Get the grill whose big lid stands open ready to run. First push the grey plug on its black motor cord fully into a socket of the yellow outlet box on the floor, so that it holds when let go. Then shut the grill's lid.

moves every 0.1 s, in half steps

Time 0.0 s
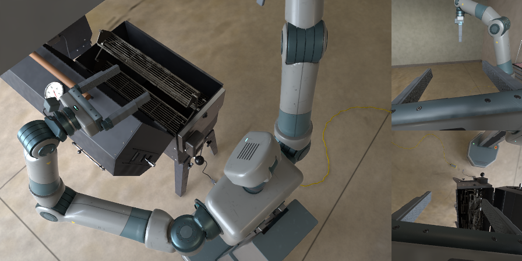C564 R567663452500600500423500436128e570639378 L461665367574507567567487427128e394740302

R504500498500500500491 L504498498
R512506499500502496500 L508496495
R524516502499506490476e467508508 L515494489502500502500
R548538507496516476500e433520513 L528488474504500506500
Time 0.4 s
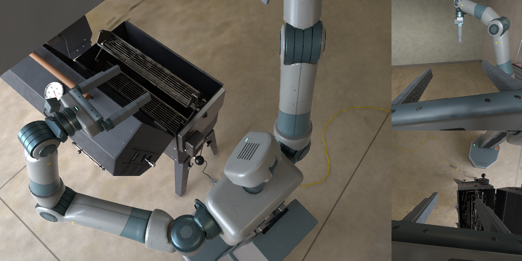C564 R569665452503600500422502437095e569639377 L462665366574507567567487427128e394740302

R577562512495526460474e408530522 L541482459507500509500
R601582511490538443500e396540531 L560478440511500513500
R620592505483546429489e390552546 L578474423515500515500
R617586488472550418500e389566566 L597476407517498519500
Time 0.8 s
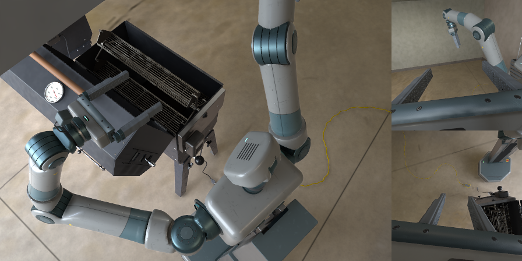C564 R584678454532594490415524453057e554644381 L471662357573508567568496427128e394735299

R602568471462552415500e392580584 L610480398518498523500
R578544451452552414500e397592595 L616492392518500525500
R551520437444552418500e407598598 L618504392518500525500
R529504430440554419500e415606596 L616520394516500525500
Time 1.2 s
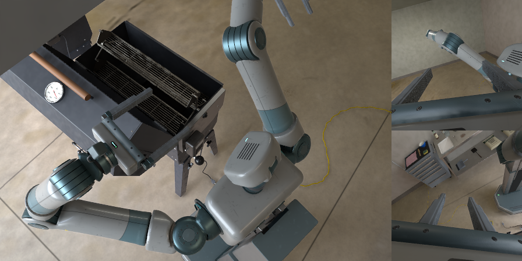C564 R595685446561565455421552467057e538656394 L489660340571511569568513428128e394724293

R515496427437554421500e413624600 L612530398516500525500
R507492434445558424500e418640602 L601536411514500523500
R498492444457560427500e422666613 L584534426513500521500
R489494457473562428500e437688620 L564530446509500515500
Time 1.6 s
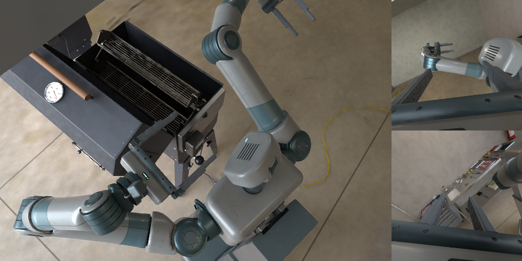C564 R596684436559521422437573472057e525676409 L504666326569514571566527430128e396713287

R482498471487560433500e461712632 L545522463505500510500
R475500480497556436500e492726636 L530516478
R473502486503554436500e532738641 L521508485502502504500
R473504490507552436500e580738642
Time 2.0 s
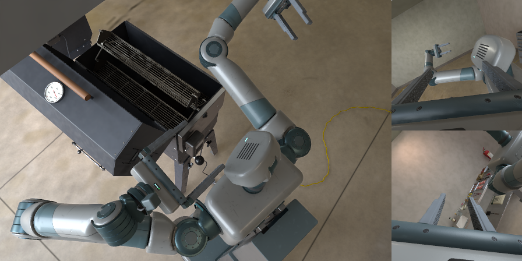C564 R592684433535503406460591488057e521710430 L508669323568515571565531431128e396709284

R472504492509552436500e629736638 L508500495
R472508494510548441500e670712624 L506500498500500502500
R472508494508546444500e705684607
R472512494508546446500e729648585
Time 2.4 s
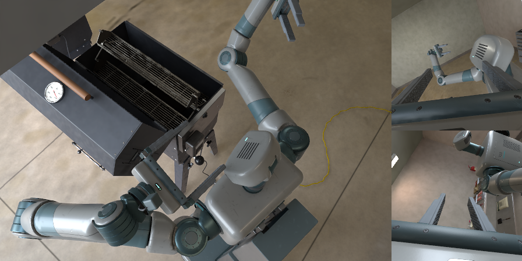C564 R588686432510501400490599500057e544744451 L509669323568516571565531431128e397708284

R468518494508546450500e748618562
R464530495507546454500e750590538 L502498496
R462542497507546456500e729564516
R458554499507550458500e691548500
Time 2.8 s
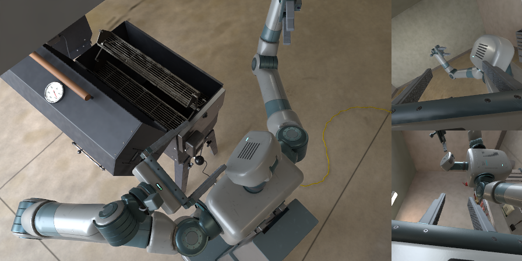C564 R582691432486506401516599503057e582761459 L509669323568516571565531431128e397708284

R440584500507564456500e680552483
R418622502511578453500e683568463
R401656507514588451500e676586444
R397676511515594453500e653594433
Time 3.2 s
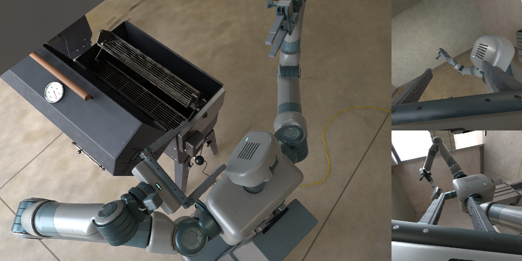C564 R569710433451519415541591496057e612771455 L509669323568516571565531431128e397708284

R397688515517596453500e628598423
R394694519517598453500e608596420
R396696521517598453500e590590416
R402698521519596453500e574584419
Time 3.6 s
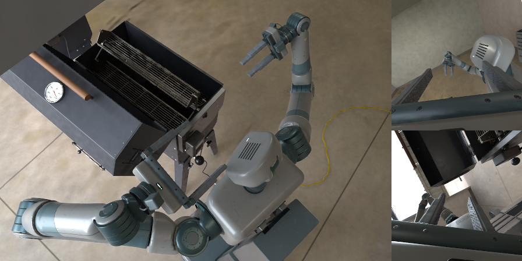C564 R552742435423542452557578476057e631787442 L509669323568516571565531431128e397709284

R421698516521584455500e555576426
R443698508521564457500e539570433
R474698494523534460500e529568434
R501700484523506462500e549546431
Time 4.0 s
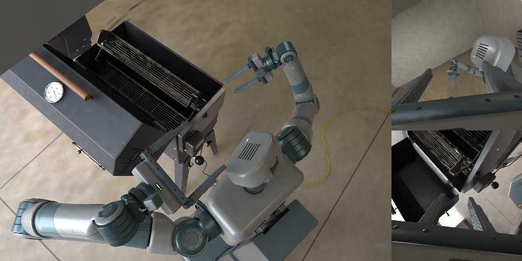C564 R543775437425564483565567465057e639799431 L509669322568516571565531431128e397709284

R524704472521478461500e573518431
R543706465519460459500e585494440
R555708460519450459500e564494448
R559708460517444459500e543500461
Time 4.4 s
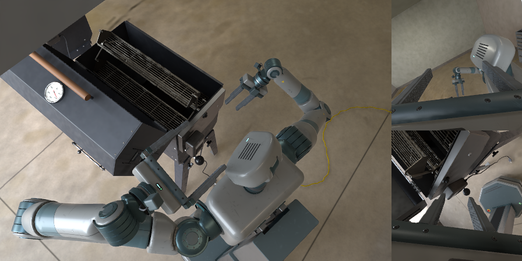C564 R549808432445581478584553487057e650801420 L509669322568516571565531431128e397709284

R559706460517444459500e538486479
R561706462517442459500e523488490
R563704462517444459500
R563704464517442459500
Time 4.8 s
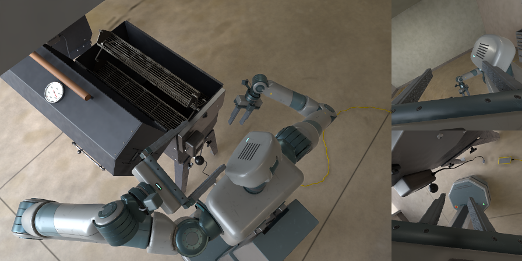C564 R558842426473592472592533520057e654801417 L509669323568516571565531431128e397709284

R563702464517444459500
R561698466517444461500
R554680470517448465500
R548656475514454469500
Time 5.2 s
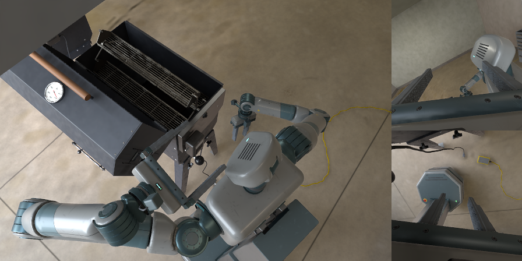C564 R568873421501597476586511549057e650807414 L509669323568516571565531431128e397709284

R537618483512466475500
R525582488509476483500
R515546493507486490500
hold
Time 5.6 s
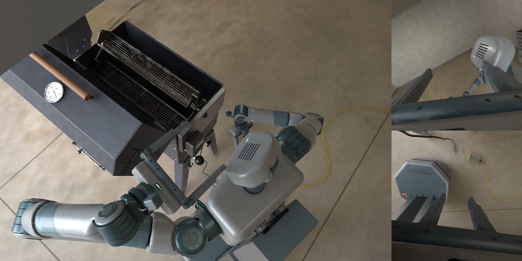C564 R572887419513597482579501561057e645813412 L509669322568516571565531431128e397709284

hold
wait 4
L502498496
R502496498 L504498494
hold
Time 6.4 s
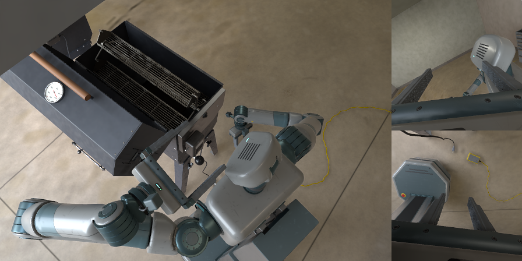C564 R572887419514597482579500561057e645813412 L509669322568516571565531431128e397709284

hold
hold
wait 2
R500502498e496510494 L502502496
R500508498e496516494 L502508496
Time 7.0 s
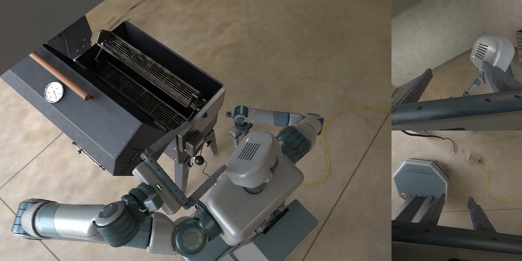C564 R572887419514597482579500561057e645813412 L509669322568516571565531431128e397708284

R500518498e496524496 L502516496e500522504
R502526498e498530500 L502526496e500532504
R502534498e498538500 L502536498e500540504
R500544498e498546500 L502544498e498550502
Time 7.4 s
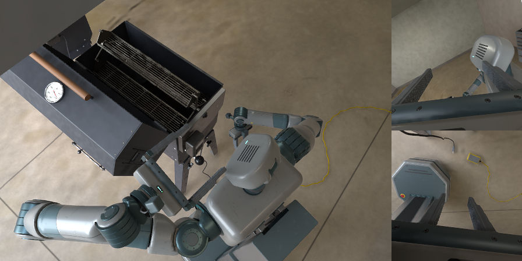C564 R572891419514597482579500561057e645818411 L509672322568516571565531431128e397712284

R500552498e498552500 L502552498e498558502
R500562498e496558500 L500562496e496564500
R502566500e496560498 L500566496e496568500
R502562500e498558500 L502562496e496566500
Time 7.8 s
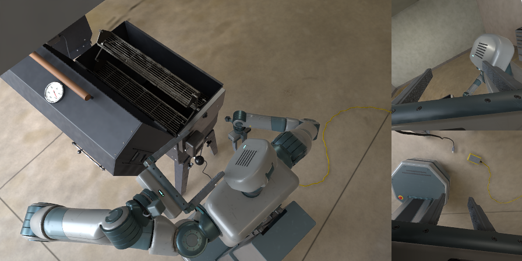C564 R572901419514597482579500561057e645826411 L509682322568516571565531431128e396721284

R500558498e498558500 L502560498e498564500
R500554498e498558500 L502556498e500560502
R500554498e498558500 L502556498e500560502
R500556498e498558500 L502556496e500560502
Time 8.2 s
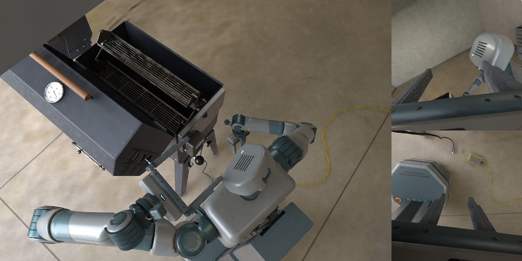C564 R572910419514597482579500561057e645835411 L509692322568516571565531431128e396731284

R500556498e498558500 L502556496e500560502
R500554500e498556502 L502554496e500558502
R502556500e498556500 L502556498e498560502
R502554500e498556500 L502554498e500558502
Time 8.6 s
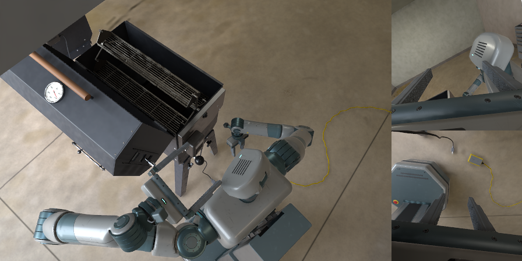C564 R572919419514597482579500561057e645845411 L509701322568516571565531431128e396740284

R502554498e498556500 L502554498e500558502
R500552498e498556502 L502552498e500558502
R500554498e498556502 L502554496e500560502
R500554500e498558502 L500554496e500560502
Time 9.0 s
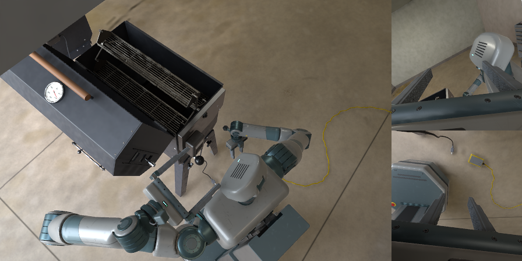C564 R572927419514597482579500561057e645853411 L509709322568516571565531431128e396749284

R500556500e498558500 L500558496e498562502
R500556500e498558500 L500556498e498560502
R500554498e498556500 L502554498e500558502
R502552498e500556500 L502552498e500556502
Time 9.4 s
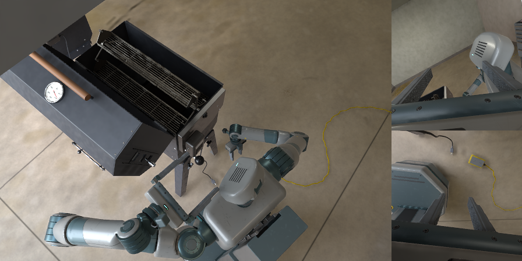C564 R572937419514597482579500561057e645863411 L509719322568516571565531431128e396758284

R502554498e500556500 L502554498e500558500
R502554498e500556502 L502554498e500558502
R500556498e498558502 L502556498e500560502
R500556500e498558502 L502556496e500560502
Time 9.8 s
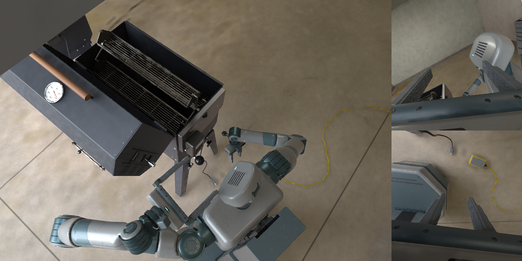C564 R572946419514597482579500561057e645872411 L509728322568516571565531431128e396767284

R500556500e498558500 L502558496e500562502
R500556500e498558500 L502556496e498560502
R500554498e498558500 L502554498e498560502
R500556498e498558500 L502556498e500560502
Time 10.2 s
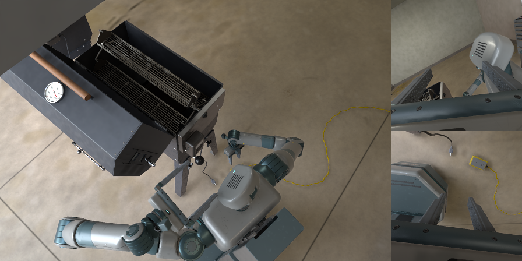C564 R572956419514597482579500561057e645881411 L509737322568516571565531431128e396776284

R500556498e498558500 L502556498e500560500
R502554500e498558500 L500556498e500560502
R502554500e500556500 L500554498e500560502
R502554500e500556500 L500556498e500560502
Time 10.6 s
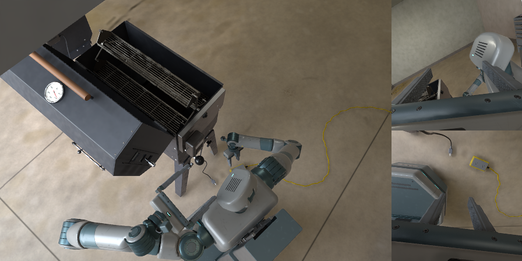C564 R572965419514597482579500561057e645890411 L509746322568516571565531431128e396785284

R500554498e498556502 L502554498e500558502
R500552498e498556502 L502552498e500556502
R500546498e500554502 L502546496e502552502
R500538500e500550504 L502538496e502546504
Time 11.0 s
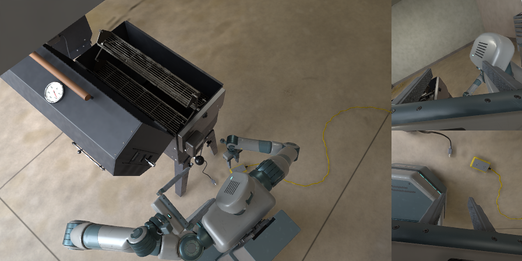C564 R572973419514597482579500561057e645899411 L509755322568516571565531431128e396794284

R500530500e500538502 L502530496e502536504
R500520500e500526502 L502520498e500526502
hold
hold
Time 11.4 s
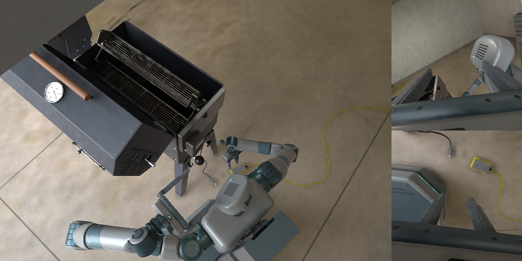C564 R572977419514597482579500561057e645904411 L509758322568516571565531431128e397798284

hold
hold
R502502500 L500504498
R500506500e498508500 L500508498e498512502
R500514498e498516500 L502516498e498518502
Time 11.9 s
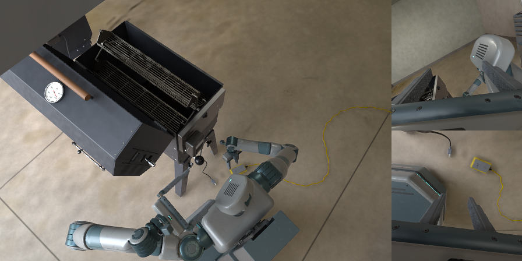C564 R572978419514597482579500561057e645904411 L509759322568516571565531431128e397799284

R500524498e498526500 L502524498e500528502
R502532498e500534500 L502532498e500536502
R502542500e500544500 L502540498e500546502
R500550500e498552500 L502550498e500554502
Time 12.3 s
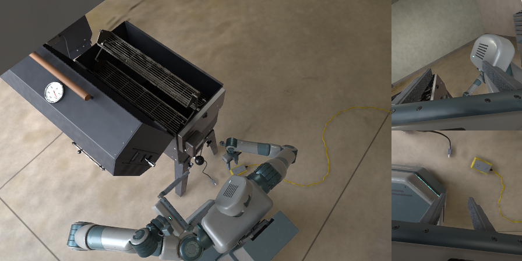C564 R572982419514597482579500561057e645909411 L509764322568516571565531431128e397804284

R500558500e498558500 L502558498e498562500
R500566500e496562498 L500566498e496568500
R500568498e498562498 L500568496e496570498
R500566498e498562498 L500566496e496568500
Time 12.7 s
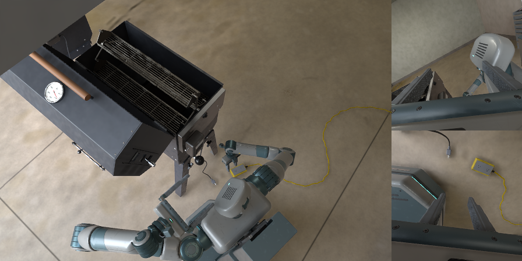C564 R572993419514597482579500561057e645918411 L509774322568516571565531431128e396814284

R500560498e498560500 L502560498e498564500
R500560500e498560500 L502560498e498562502
R500556500e500558500 L502556498e500560502
R500556500e500558500 L502556498e500560502
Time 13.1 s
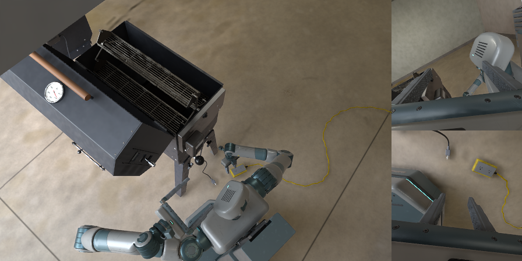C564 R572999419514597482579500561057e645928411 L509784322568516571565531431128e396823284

R500554500e500558500 L502556498e500560502
R500558500e498558500 L502558498e498562502
R500556498e498556500 L502556498e498560502
R500554498e498556500 L500554498e498558502
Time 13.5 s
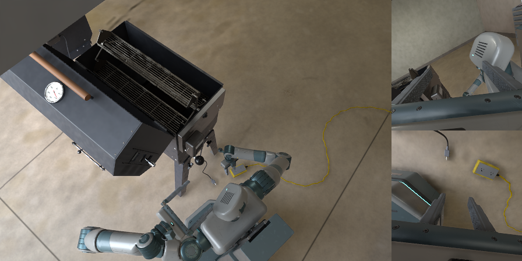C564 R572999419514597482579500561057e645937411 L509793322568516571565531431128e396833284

R500552500e500554500 L500552498e500558502
R502552500e500556500 L500552498e500558502
R502556500e500558500 L502556498e500560500
R500558500e500560500 L502560498e500562500
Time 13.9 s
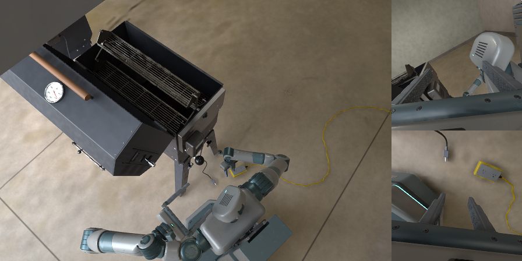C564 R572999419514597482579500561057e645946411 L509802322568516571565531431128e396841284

R500558500e498560500 L502558498e500562500
R500558500e498558500 L500558498e498562502
R500552498e500556500 L500552498e500558502
R500554498e500556500 L502554498e500558502
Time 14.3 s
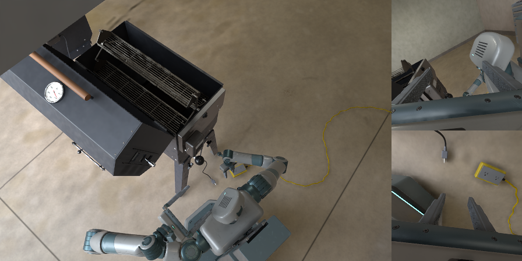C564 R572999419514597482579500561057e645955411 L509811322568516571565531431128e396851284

R500554498e500558500 L502556498e500560502
R500558500e498558500 L502558498e500562502
R500554500e498558502 L502556498e500560502
R500558500e498558500 L500558498e500562500
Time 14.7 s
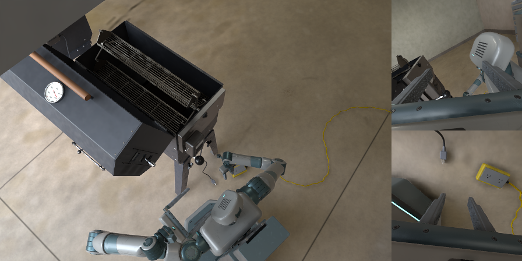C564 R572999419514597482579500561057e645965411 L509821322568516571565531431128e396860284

R500556500e500558500 L502558498e500560500
R500556500e500558500 L500556498e500560500
R500556500e500558500 L502556498e500560502
R500556500e500558500 L500556498e500560502
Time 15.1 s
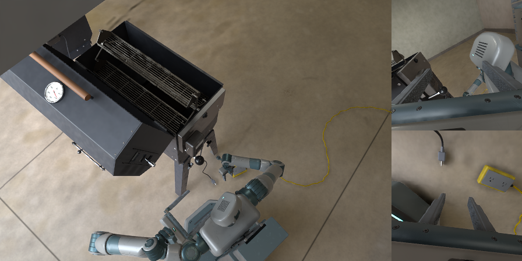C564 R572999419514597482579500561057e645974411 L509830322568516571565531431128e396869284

R500556500e500558500 L502558498e500560502
R500556500e500558500 L500556498e500560502
R500556500e500558500 L502556498e500560500
R500554500e500558500 L502554498e500558502
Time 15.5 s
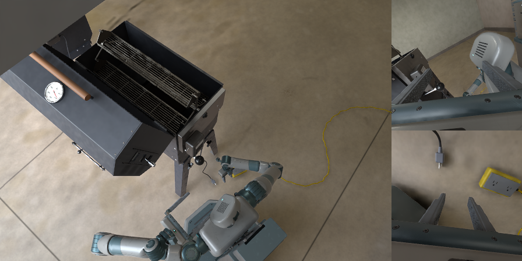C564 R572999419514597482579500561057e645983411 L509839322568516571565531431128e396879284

R500552500e500556502 L502552498e500556502
R500544500e502554502 L500546498e502552504
R500536500e502546502 L500538498e502544504
R500526500e500534502 L500528498e502534502
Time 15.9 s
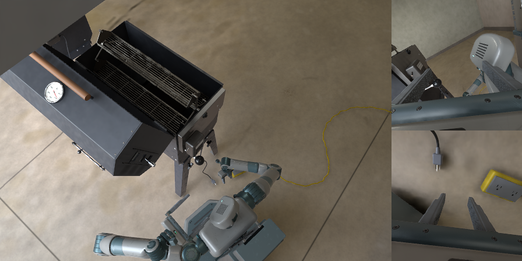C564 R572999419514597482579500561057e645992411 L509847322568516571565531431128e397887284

R502518500e500520500 L502518498
hold
hold
hold
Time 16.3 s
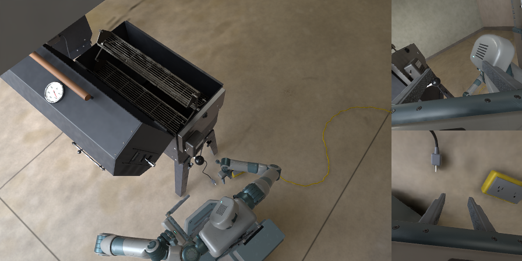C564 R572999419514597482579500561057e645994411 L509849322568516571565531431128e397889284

L500500498
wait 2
R494502500
R486506501
R472516502
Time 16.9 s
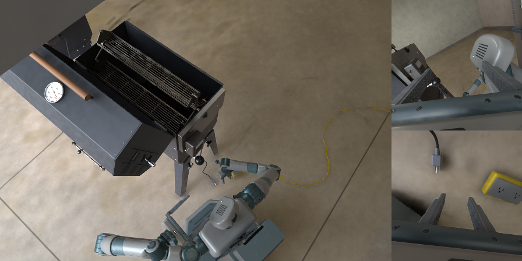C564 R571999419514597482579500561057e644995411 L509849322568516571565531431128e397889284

R458524503
R444534502
R431540505
R425544505
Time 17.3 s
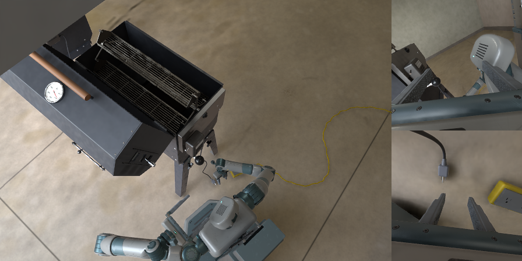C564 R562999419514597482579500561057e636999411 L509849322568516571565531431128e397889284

R421546504
R429546507
R437546508500502500500
R453546509
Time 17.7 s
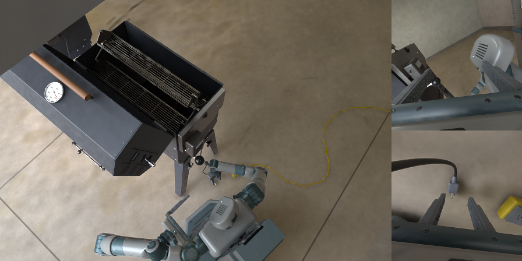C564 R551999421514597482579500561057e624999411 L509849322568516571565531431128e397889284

R467546508
R479540509
R487534509
R491526507
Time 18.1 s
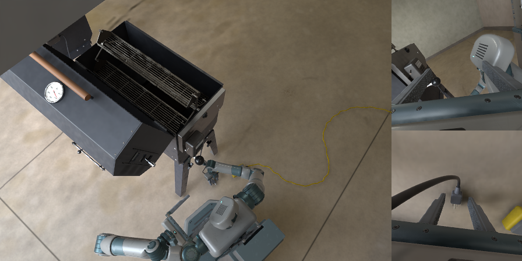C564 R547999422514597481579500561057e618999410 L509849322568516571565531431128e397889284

R496518506
hold
hold
hold
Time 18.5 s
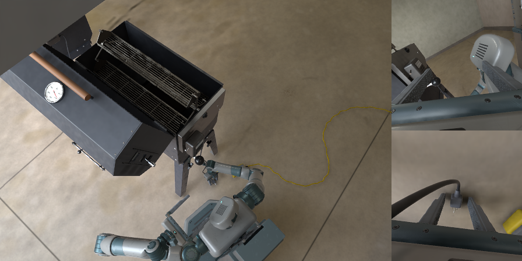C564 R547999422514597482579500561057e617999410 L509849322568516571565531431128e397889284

R500500500502500500460
R500498500502500500460
R500498500500500500460
hold
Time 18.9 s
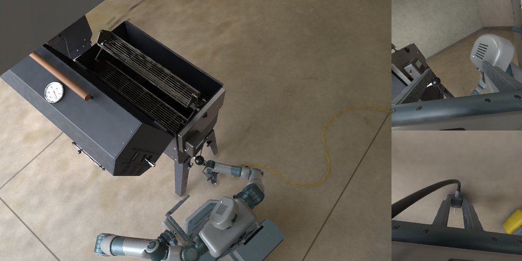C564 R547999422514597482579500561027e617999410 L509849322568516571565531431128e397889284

hold
hold
hold
R504490500
R512478501502500500500
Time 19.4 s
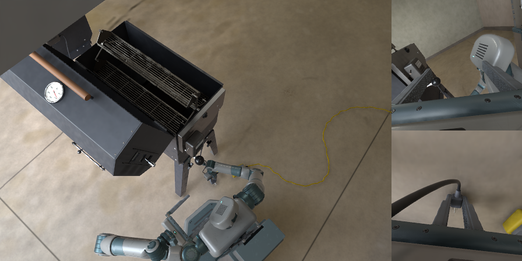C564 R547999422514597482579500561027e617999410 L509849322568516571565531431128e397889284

R524462504506500502500
R537448509510500507500
R553438522519502513500e594464497
R568436535531502520500e623448489
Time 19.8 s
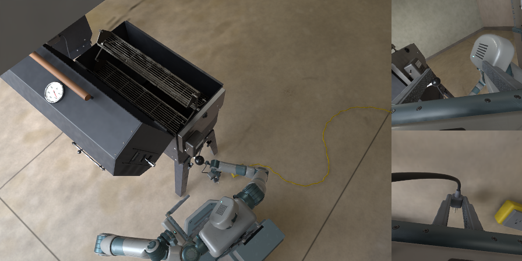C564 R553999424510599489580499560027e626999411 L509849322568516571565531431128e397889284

R578444554544504529500e652432475
R585452566556506536500
R585460574561506540500e667398460
R579464576563504541500e652398451
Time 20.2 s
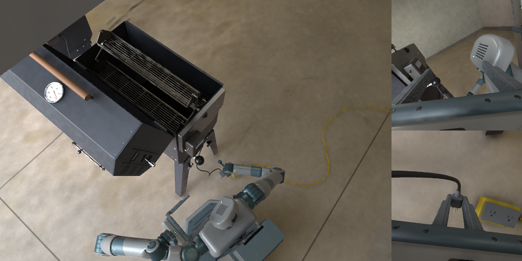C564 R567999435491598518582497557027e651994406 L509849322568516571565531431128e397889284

R542468559551500538500e604456413
R515474539536498529500e551534353
R520484526523500516500e504594298
R535492521518504507500e479602292
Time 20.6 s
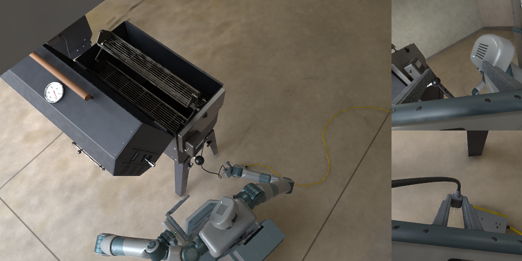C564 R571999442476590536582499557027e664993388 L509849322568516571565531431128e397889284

R541496517516506505500e465586317
R537496513514504505500e461566349
R527496512514504505500e466546385
R523496512514502507500e478526418
